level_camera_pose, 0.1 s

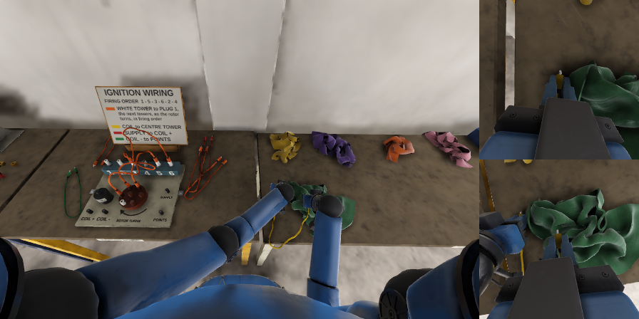R 300 743 359, 5 85 53, 100 0 -9, 13. L 196 823 456, 10 83 55, 98 0 -18, 13. Base. Head 0 52. Camera 815, 0 79 62, 100 0 0
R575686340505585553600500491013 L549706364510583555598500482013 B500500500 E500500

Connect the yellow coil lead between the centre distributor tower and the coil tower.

R575684340505585553600500491000 L549703364510583555598500482000
